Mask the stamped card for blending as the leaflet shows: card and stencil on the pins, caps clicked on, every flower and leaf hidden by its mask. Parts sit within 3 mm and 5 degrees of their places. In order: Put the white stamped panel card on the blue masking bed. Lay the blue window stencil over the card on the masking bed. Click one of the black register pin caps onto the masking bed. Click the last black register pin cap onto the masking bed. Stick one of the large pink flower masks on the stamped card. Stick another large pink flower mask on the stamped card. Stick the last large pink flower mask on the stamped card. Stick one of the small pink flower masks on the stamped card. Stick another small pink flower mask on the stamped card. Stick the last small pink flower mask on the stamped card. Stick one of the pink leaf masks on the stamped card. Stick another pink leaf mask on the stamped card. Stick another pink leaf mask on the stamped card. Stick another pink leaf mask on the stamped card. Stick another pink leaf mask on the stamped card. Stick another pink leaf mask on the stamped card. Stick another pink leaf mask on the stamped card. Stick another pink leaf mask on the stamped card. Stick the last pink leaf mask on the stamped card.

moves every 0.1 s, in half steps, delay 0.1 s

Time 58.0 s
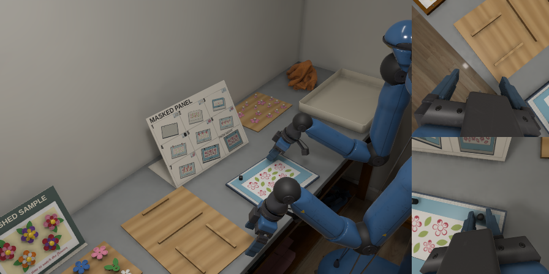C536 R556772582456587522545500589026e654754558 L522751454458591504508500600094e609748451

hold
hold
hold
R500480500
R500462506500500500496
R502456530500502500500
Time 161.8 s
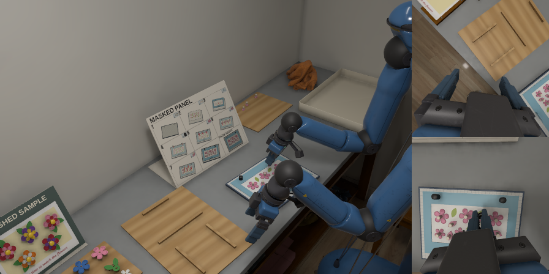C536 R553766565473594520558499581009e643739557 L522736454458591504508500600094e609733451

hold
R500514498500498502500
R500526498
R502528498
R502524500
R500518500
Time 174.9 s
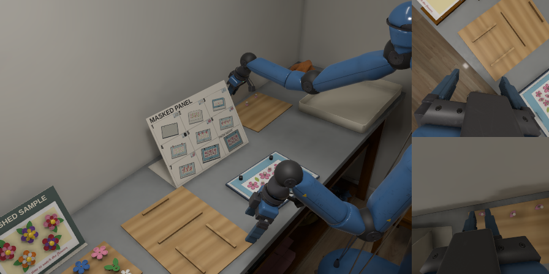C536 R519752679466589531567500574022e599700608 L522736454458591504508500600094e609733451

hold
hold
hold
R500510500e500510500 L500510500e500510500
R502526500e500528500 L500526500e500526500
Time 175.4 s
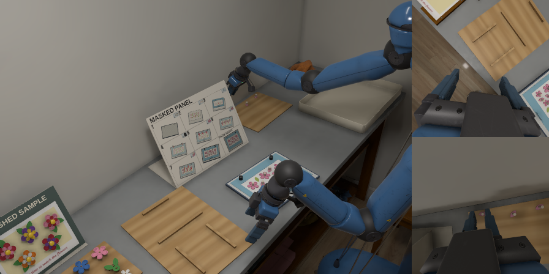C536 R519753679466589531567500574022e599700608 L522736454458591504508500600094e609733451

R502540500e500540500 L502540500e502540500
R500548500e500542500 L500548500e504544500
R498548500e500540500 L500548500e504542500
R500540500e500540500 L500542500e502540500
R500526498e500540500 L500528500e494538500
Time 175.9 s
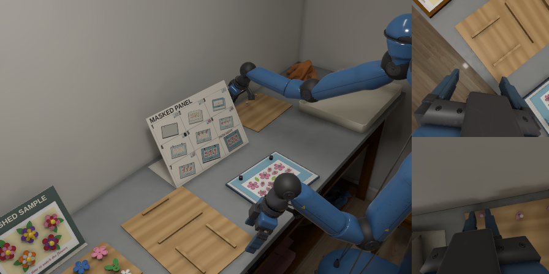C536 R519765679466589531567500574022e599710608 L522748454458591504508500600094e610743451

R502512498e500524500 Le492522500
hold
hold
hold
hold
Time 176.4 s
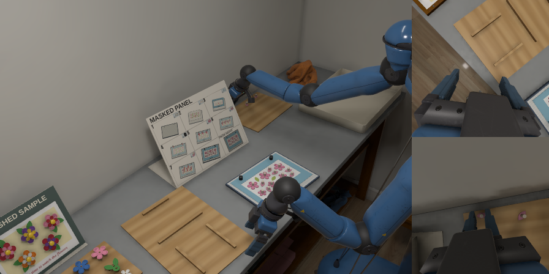C536 R519767679466589531567500574022e599715608 L522750454458591504508500600094e609748451

R500514500500496500500
R500528500500492500500
R500532500500494500500
R500528500
R502516500
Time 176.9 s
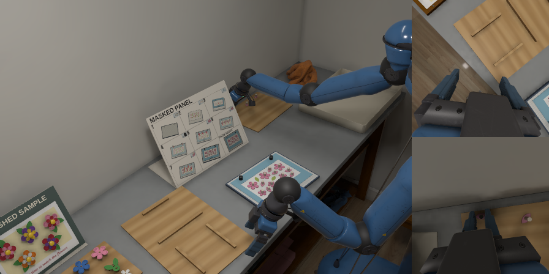C536 R519773679465589530564500577022e599715608 L522751455458591504508500600094e609748451

hold
hold
R500500500500500500478
hold
hold
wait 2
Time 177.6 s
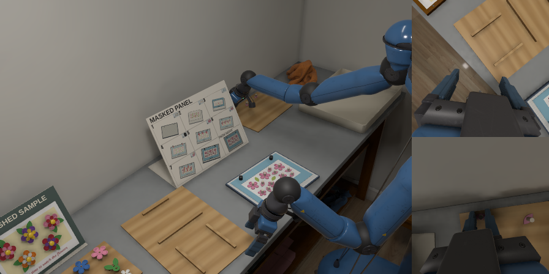C536 R519774679465589530564500577020e599714608 L522750454458591504508500600094e609748451

hold
hold
hold
R500482500
R502462496
R515454477500498500500
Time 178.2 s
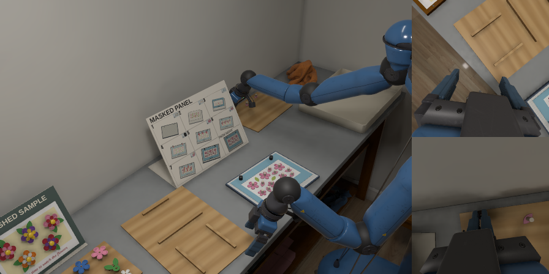C536 R519773679465589530564500577009e599715608 L522751455458591504508500600094e609748451

R529456454
R542470431500498502500
R551484415500496502500
R555494407500494500500
R555496405500494498500
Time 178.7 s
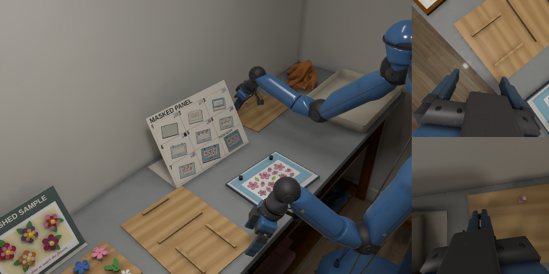C536 R528763665463588530562500578009e609731597 L522751454458591504508500600094e609748451

R553498403500494498500
R548500401498494498500
R544500397498494500500
R540500398498492500500
R534500394500490500500
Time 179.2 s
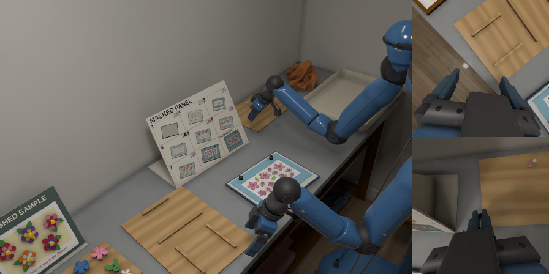C536 R542762638461588528558500581009e623746580 L522751454458591504508500600094e609748451

R526500392500490500500
R520500391500492500500
R514500391500492500500
R512502389498492500500
R510504389498492500500
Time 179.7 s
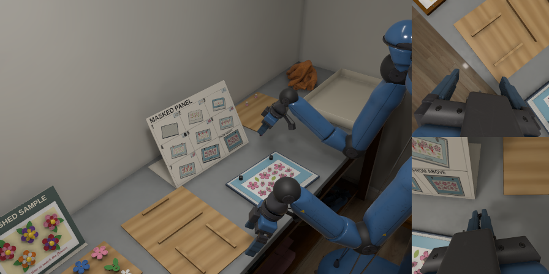C536 R550762609459588525551499586009e636752566 L522751454458591504508500600094e609748451

R508506389500492500500
R506508389498492498500
R506508389498494498500
R508508389498494498500
R508508389
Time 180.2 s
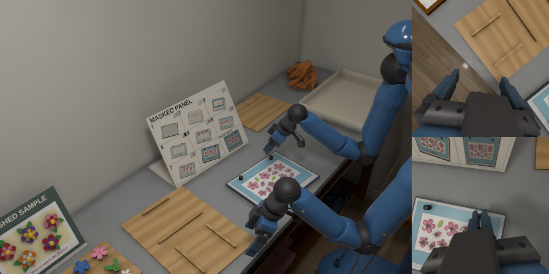C536 R552763578458588522546500589009e645754559 L522750454458591504508500600094e609748451

R508510393498496498500
R505508414
R502506438498496500500
R502504466
hold
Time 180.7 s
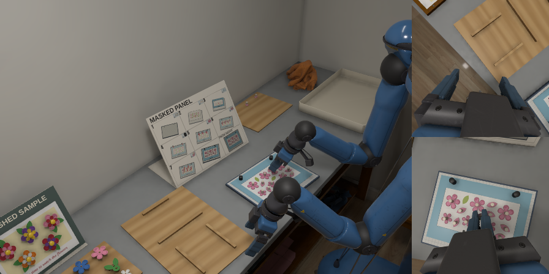C536 R554765553458588520543500590009e647754556 L522751454458591504508500600094e609748451

hold
R500498500
hold
hold
R498514500
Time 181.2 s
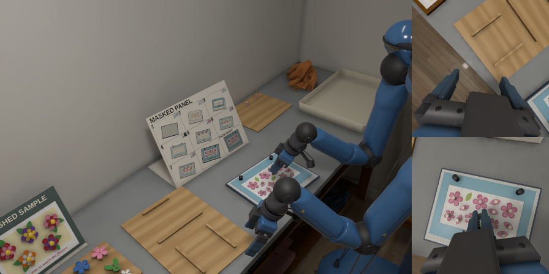C536 R555765552458589519542500591009e647754556 L522751454458591504508500600094e609748451

R498528500
R500530502500502500500
R502524500
R502518500
R500512500500500500510
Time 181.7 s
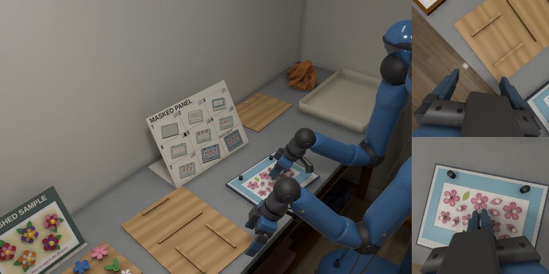C536 R555772552458589520543500590009e649754556 L522751454458591504508500600094e609748451

R500504500500500500507
R500502500
hold
hold
hold
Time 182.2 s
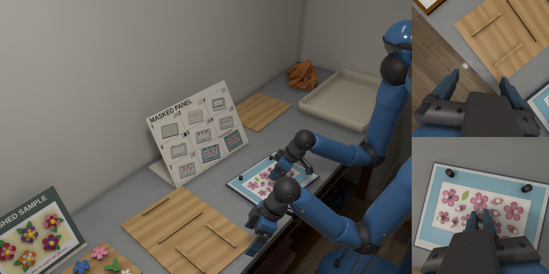C536 R554773552458589520543500590016e650754557 L522751454458591504508500600094e609748451

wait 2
R500480500
R500462504500500500507
R498454530500502500500
R495458560500506498500
R493472585500508498500
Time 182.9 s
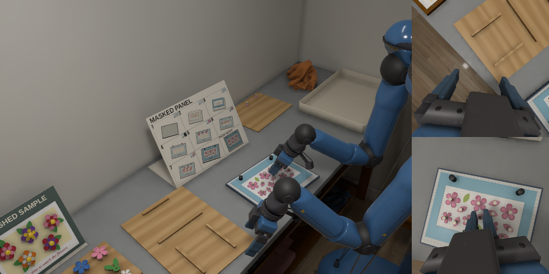C536 R554766555458589520544500590016e647754556 L522751454458591504508500600094e609748451

R492490601500510500500
R490496607500510500500
R490496609502510500500
R492498609502510500500
R492500607500510500500
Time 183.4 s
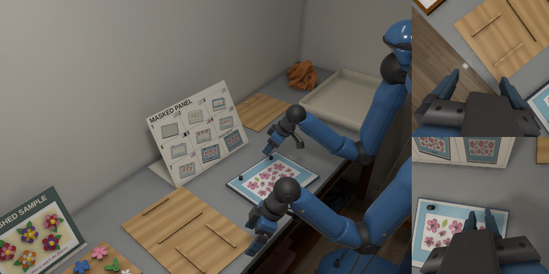C536 R551762582461589523551500586023e641753560 L522750454458591504508500600094e609748451

R492500609500512498500
R490500609500512498500
R490500607500510500500
R492500607502510500500
R492502607502510500500
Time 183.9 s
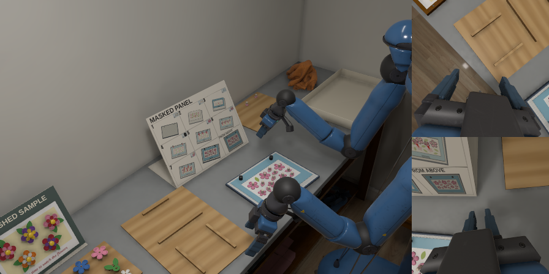C536 R549763612464590526559500580023e632751568 L522751454458591504508500600094e609748451

R492502609500510500500
R492504607500510500500
R490504607500512500500
R490504607500512498500
R490504607500510498500
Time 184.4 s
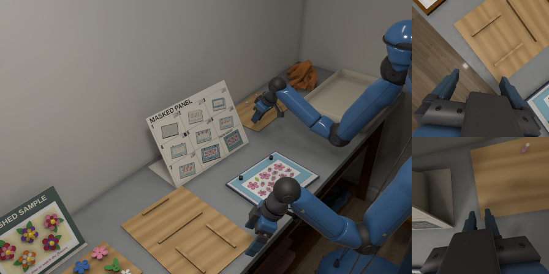C536 R546764642467590529567500574023e623745581 L522751454458591504508500600094e609748451

R490506607502510500500
R490506607502510500500
R492506607500510500500
R492506605500510500500
R490508605500510500500
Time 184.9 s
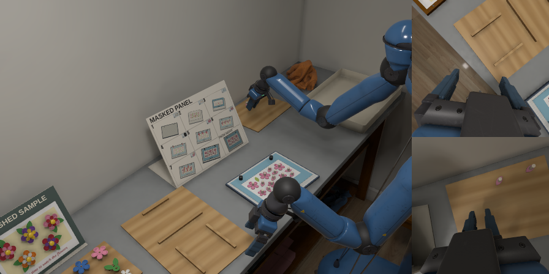C536 R543765669471591531573500568023e614734599 L522751454458591504508500600094e609748451

R490506601500510500500
R492504577502508500500
R495504552502506500500
R496502526
hold
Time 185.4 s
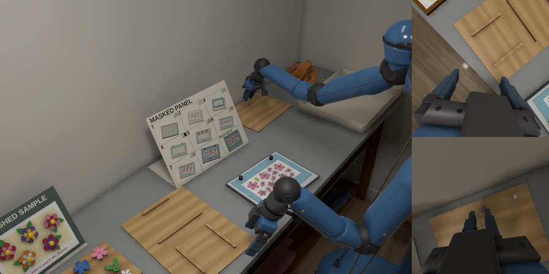C536 R541767695475591533579500561023e607717614 L522751455458591504508500600094e609748451

hold
hold
hold
hold
R500514500500496500500
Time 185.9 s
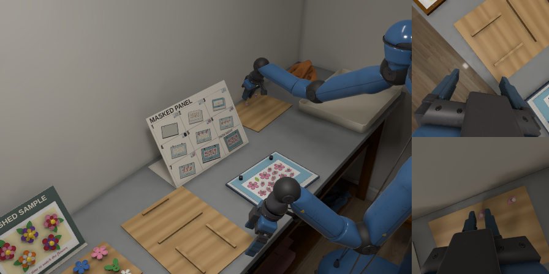C536 R541767696475591534579500561023e607716615 L522751454458591504508500600094e609748451

R500528500500492500500
R500532500500494502500
R498528500
R500518498500498500500
hold
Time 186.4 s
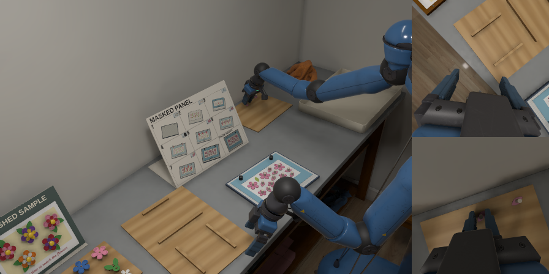C536 R541774696473591532577500564023e607715615 L522750455458591504508500600094e609748451

hold
R500498500500500500478
R500500500
hold
hold
hold
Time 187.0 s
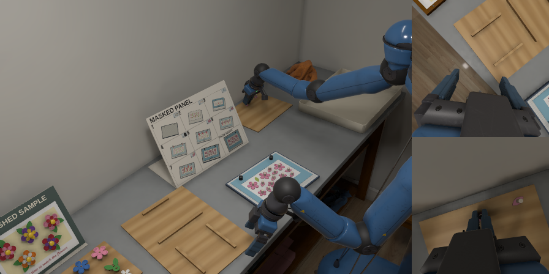C536 R541775696473591532576500565010e607715615 L522751454458591504508500600094e609748451

hold
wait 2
R500480500
R502462494
R504454470
R507456440500498500500
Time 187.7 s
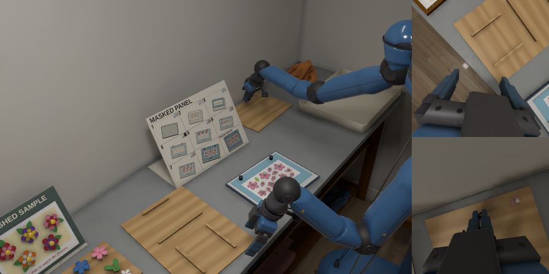C536 R541769695472590532576500565009e608716615 L522751455458591504508500600094e609748451

R509470415500496500500
R510486399500496500500
R510494391500496500500
R510496391500496500500
R510498391500494500500
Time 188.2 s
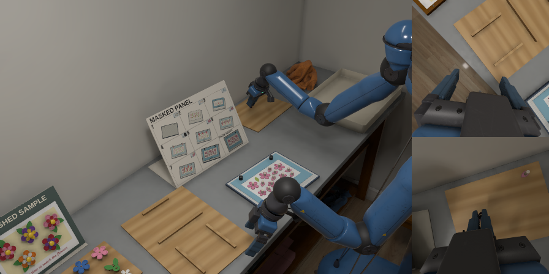C536 R543763672471590532574500567009e614733599 L522751454458591504508500600094e609748451

R510498391498494500500
R510498391498494500500
R508498391500494500500
R506498391500492498500
R502498392500492498500
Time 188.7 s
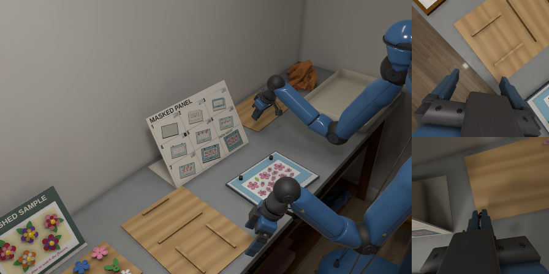C536 R546762639469590531570500571009e622745582 L522751454458591504508500600094e609748451

R500500390500492500500
R496502390498490502500
R492504390498488500500
R488504393500488500500
R484504391500488500500
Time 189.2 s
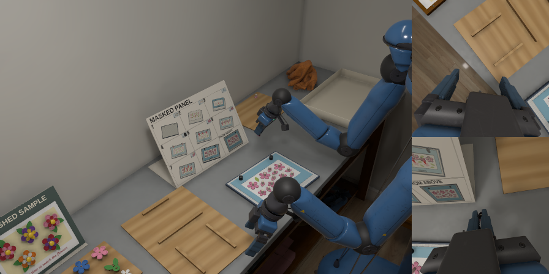C536 R546762609466590528563500578009e629750569 L522750454458591504508500600094e609748451

R484506391498490500500
R484506393498490498500
R484506393498490498500
R484506393498492498500
R484508393498494498500
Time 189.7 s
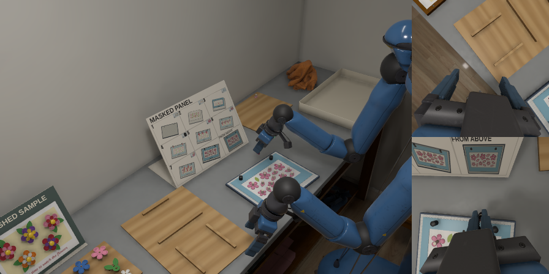C536 R542764579464590524556500583009e632751560 L522751454458591504508500600094e609748451

R484508395498494500500
R486506401498494500500
R489504420500494500500
R493504446
R497502474
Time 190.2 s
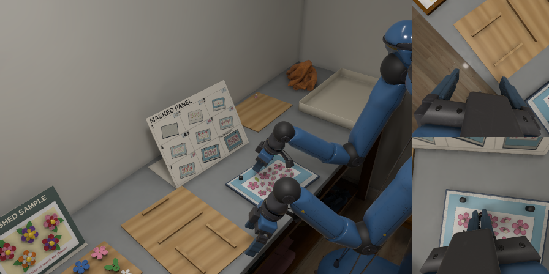C536 R539766553464590523551499586009e629750553 L522751454458591504508500600094e609748451

R498500492
hold
hold
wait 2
R502512500
R502526500
